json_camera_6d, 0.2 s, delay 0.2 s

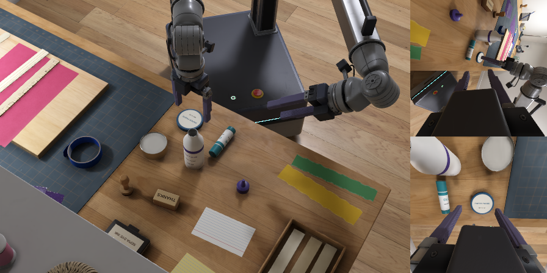R -32 -70 1349, 2 58 81, -80 -48 37, 80. L 169 -61 1219, -76 14 64, -63 -40 -66, 44. Camera 1116, -2 -58 -81
{"right": {"position": [-0.032, -0.070, 1.349], "rotation": [-0.605, 0.655, -0.453, -0.796, -0.480, 0.368], "gripper": 0.080}, "left": {"position": [0.169, -0.061, 1.219], "rotation": [-0.160, 0.905, -0.394, -0.633, -0.400, -0.663], "gripper": 0.044}}

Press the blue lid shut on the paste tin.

{"right": {"position": [-0.040, -0.075, 1.352], "rotation": [-0.615, 0.645, -0.453, -0.788, -0.492, 0.371], "gripper": 0.080}, "left": {"position": [0.169, -0.060, 1.219], "rotation": [-0.160, 0.905, -0.394, -0.633, -0.400, -0.663], "gripper": 0.044}}
